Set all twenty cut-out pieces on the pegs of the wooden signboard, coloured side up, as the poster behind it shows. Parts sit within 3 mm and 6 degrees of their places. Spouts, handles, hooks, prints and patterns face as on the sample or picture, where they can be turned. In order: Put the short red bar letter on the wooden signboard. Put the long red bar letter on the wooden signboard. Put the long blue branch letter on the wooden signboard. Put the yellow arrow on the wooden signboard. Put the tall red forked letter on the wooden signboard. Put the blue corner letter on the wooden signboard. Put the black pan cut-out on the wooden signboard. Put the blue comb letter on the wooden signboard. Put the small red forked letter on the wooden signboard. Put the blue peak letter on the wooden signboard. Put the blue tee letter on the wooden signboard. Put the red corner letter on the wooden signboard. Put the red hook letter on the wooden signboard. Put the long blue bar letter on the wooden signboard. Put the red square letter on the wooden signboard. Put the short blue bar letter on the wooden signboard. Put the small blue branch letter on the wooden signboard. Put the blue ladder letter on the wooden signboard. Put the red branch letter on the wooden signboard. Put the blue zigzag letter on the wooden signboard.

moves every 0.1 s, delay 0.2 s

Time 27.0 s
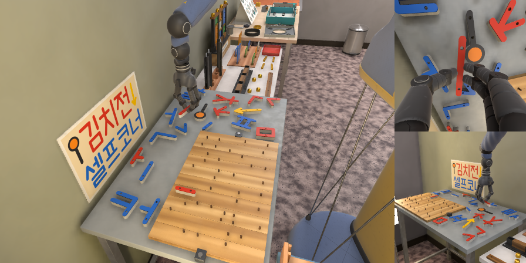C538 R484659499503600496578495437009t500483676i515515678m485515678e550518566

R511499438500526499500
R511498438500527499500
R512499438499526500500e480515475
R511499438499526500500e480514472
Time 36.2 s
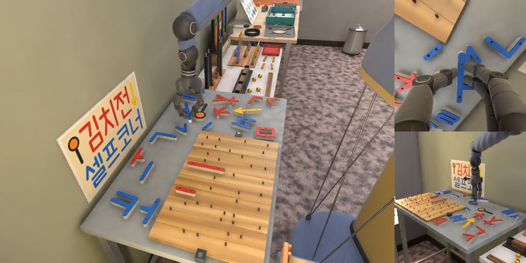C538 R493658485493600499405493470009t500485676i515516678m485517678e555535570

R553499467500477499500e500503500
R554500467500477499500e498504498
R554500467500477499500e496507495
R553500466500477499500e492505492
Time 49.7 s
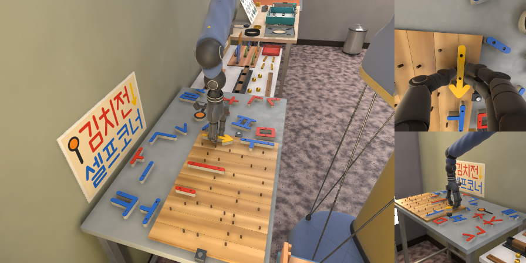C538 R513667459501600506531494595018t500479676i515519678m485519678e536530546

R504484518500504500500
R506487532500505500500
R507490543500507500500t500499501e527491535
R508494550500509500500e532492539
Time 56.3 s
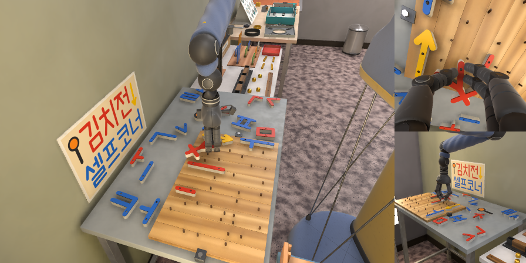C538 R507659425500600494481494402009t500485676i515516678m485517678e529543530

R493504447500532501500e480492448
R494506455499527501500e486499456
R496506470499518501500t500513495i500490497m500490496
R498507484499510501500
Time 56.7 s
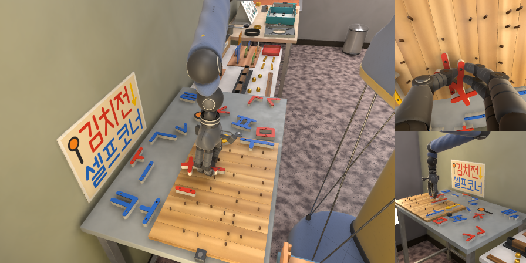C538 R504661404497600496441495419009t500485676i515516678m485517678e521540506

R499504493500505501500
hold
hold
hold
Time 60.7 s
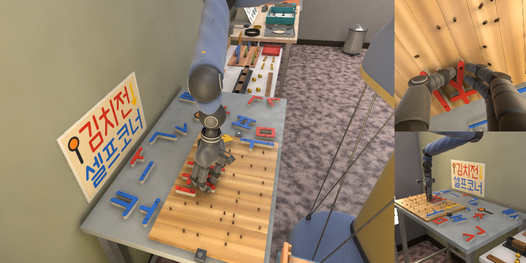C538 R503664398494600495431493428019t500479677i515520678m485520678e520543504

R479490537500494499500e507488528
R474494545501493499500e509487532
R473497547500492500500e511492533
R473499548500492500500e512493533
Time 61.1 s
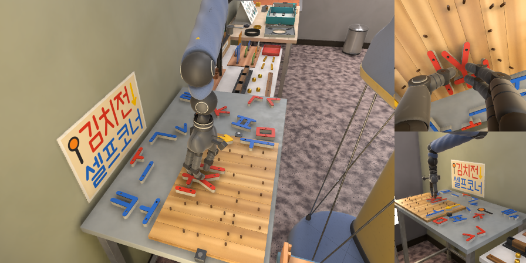C538 R495660411495600495437493423019t500479677i515520678m485520678e523537516

R473498549500492500500
R473498548500492500500i500501500
R473499548501492500500
R473499548501492500500e509493519
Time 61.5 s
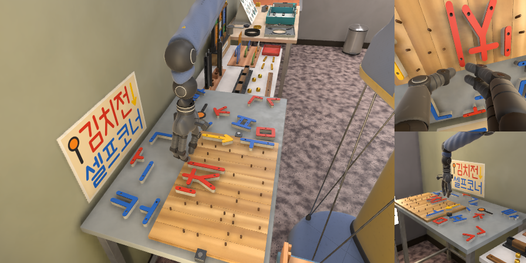C538 R480660435496600494448493415019t500479677i515520678m485521678e528534530

R473499548501492500500e508492516
R473499548500492500500e507496515
R475501546500493500500e507498513
R479505540501494500500e504502507
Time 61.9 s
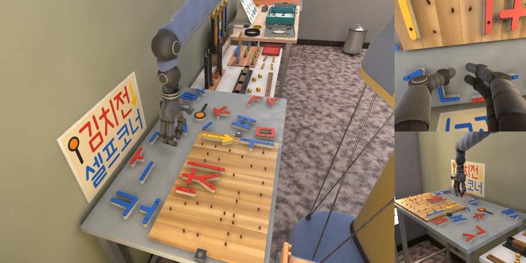C538 R469660453498600494458494410020t500479677i515521678m485521678e532531539

R481505532501495501500e502501503
R489508521501497501500
R494505511500498501500
R499503503
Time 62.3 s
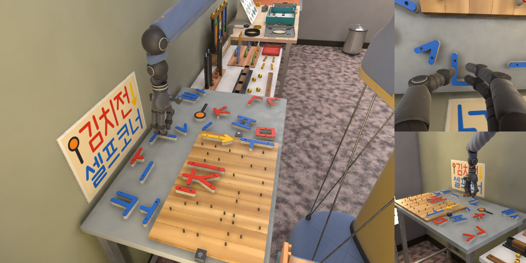C538 R458663470498600494466494406020t500479677i515521678m485521678e533531541

hold
R501498499501500500500
hold
hold
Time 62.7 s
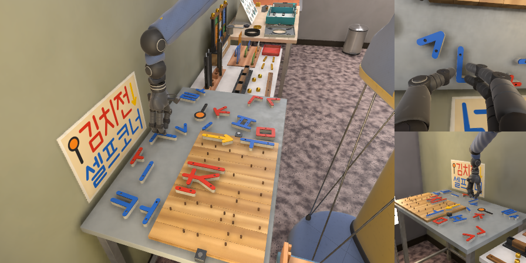C538 R457664472498600495467494406020t500479677i515521678m485521678e534531542

R501504499t500497500i500502500m500502500
R500510499
R500513499
R500512499
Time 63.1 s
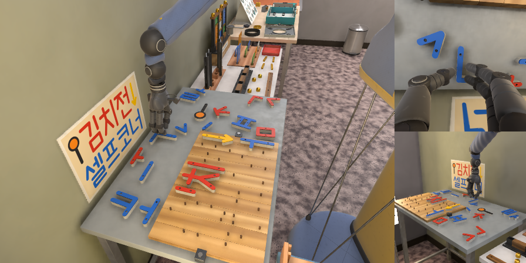C538 R457667472498600495467495406023t500476677i515522678m485522678e533533541

R501510499
R501507499
hold
hold
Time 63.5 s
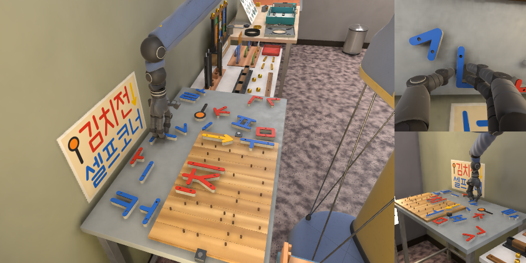C538 R457671472498600495467495406024t500476677i515523678m485522678e533536540

hold
hold
Rt500505500i500495500m500495500
hold
Rt500505500i500495500m500495500
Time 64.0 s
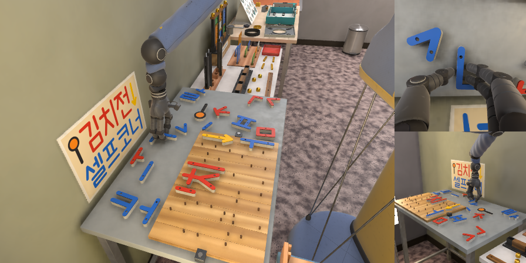C538 R457672472498600495467494406022t500477677i515522678m485522678e533536540

Rt500505500i500495500m500495500
Rt500505500i500495500m500495500
Rt500500499i500499500m500499500
Rt500505497i500496498m500497498
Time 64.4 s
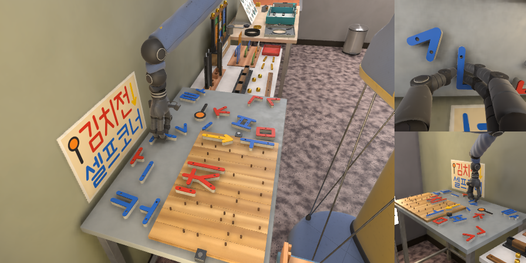C538 R457672472498600495467494406012t500482677i515516679m485516678e533536540

Rt500510496i500492497m500493497
Rt500514494i500490496m500490496
Rt500513495
R502493499
R501484499i500490496
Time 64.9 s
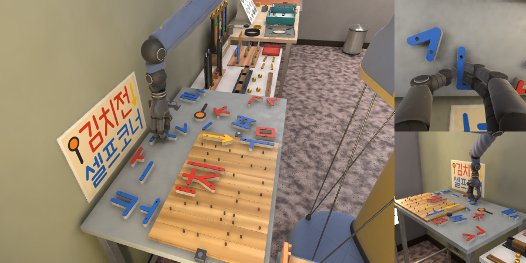C538 R457672472498600495467494406010t500483676i515515678m485515678e533536540

R505477497500496500500
R512474493500489500500e501483504
R522476488500478500500e501480504
R533480482500466500500e500480504
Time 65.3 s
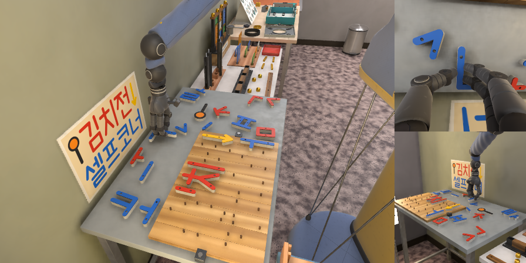C538 R459665471498600495471494404010t500483676i515515678m485515678e534531542

R541488477500457500500e500480501
R547495474500451499500
R549498473500449499500
R549499473500448499500e494485489
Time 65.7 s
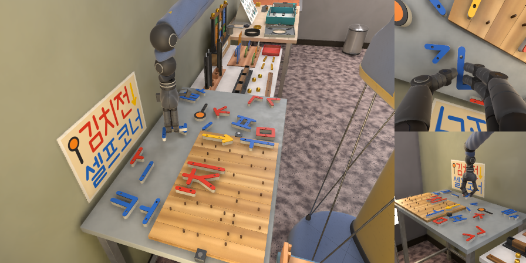C538 R474659463500600494526495404010t500483676i515515678m485515678e534521543

R550499472500447499500
R549499472500448499500
R550500473500448499500e490488479
R550498472500448499500e489485477
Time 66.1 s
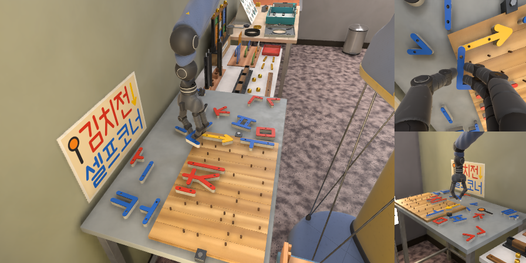C538 R496659453504600497587495451010t500483676i515515678m485515678e532515538

R550498472500448499500e491500483
R550499473501448500500e491510484
R549500473501449500500e488504475
R549501473500450499500e487496468
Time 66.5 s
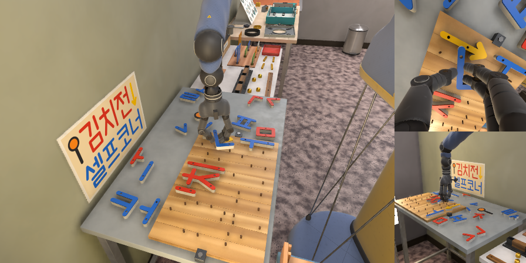C538 R518659442505600502596495528010t500483676i515515678m485515678e528513529

R545503475500454499500e487496465
R538506479501461499500e488503469
R528507485500471499500e492506476
R518509491500482499500e496509489
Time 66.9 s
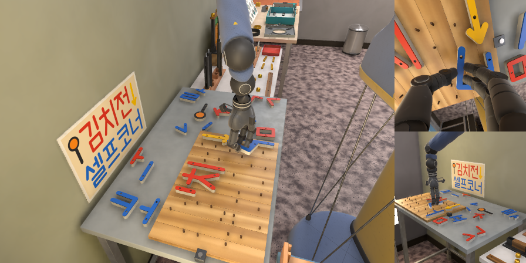C538 R538660432502600505552494585010t500483676i515515678m485515678e522511513

R509505495500491500500e498506496
Re499502499
hold
hold
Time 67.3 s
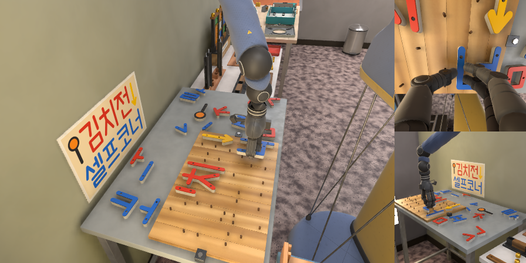C538 R545663429501600506530494595010t500483676i515515678m485515678e521513508

R501499499
R501500499
R501502499499500499500
R501504499
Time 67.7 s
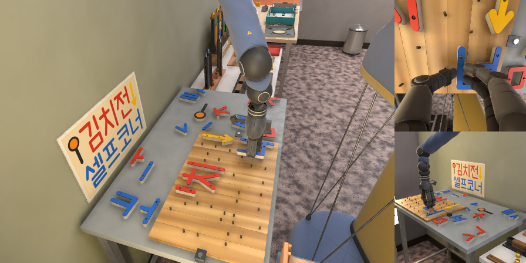C538 R545663429501600506531494595010t500483676i515515678m485515678e520514508

R501504500
R501504499
R501504499
R502505499
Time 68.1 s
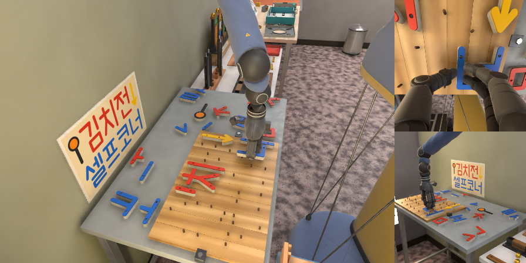C538 R545666429502600505531494595010t500483676i515515678m485515678e521516509

R501505499
R501504499
R501503499
R501502499
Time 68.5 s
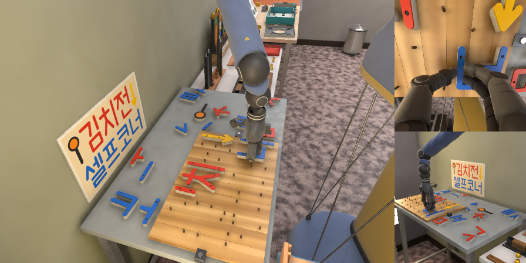C538 R545668429502600505531494595009t500483676i515515678m485515678e520518509

hold
R501499499
hold
hold
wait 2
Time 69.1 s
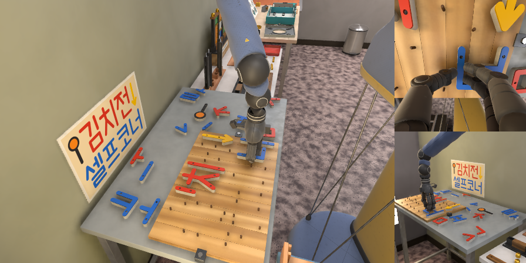C538 R545668429502600505531494595010t500483676i515516678m485516678e520518509

hold
Rt500511496i500491497m500491497
Rt500505499i500496499m500496499
Rt500499500i500501500m500501500
Rt500498500i500502500m500502500
Rt500497500i500503500m500503500
hold
Rt500498500
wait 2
R500494499
R500487500
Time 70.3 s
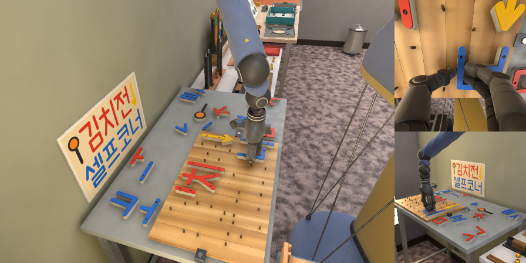C538 R545668429502600505531494595016t500480676i515519678m485519678e520518509

R499484505501503500500i500501500
R496484512501507500500t500499500m500501500
R490487523500512500500
R484489535500518500500
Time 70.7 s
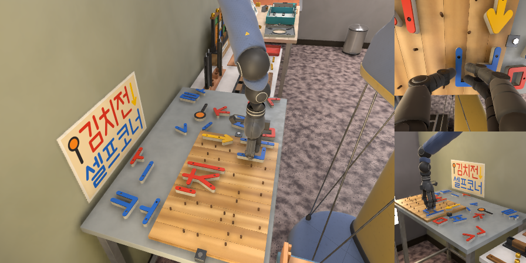C538 R543662433503600506537494593018t500479676i515520678m485519678e522514512

R480493544500523500500e522492552
R478497549500525500500e525494552
R478499550500525500500
R477498550501526501500
